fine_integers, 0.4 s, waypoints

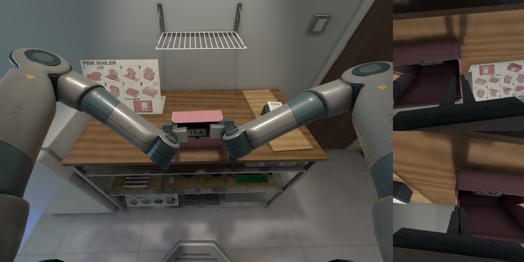R 626 -109 128, 85 3 -52, -2 100 4, 2. L 600 103 134, 85 5 -52, -8 100 -3, 16. Base. Head 0 47. Camera 136 0 605, 68 0 -73, 0 -100 0
62625,-10903,12752,54,21225,479,192,59997,10335,13394,-991,21128,199,1592,0,0,0,2,8203

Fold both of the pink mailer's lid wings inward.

62604,-10866,12767,69,21186,477,0,62170,14962,14742,3671,23115,-98,1592,6,1,4,8,8200
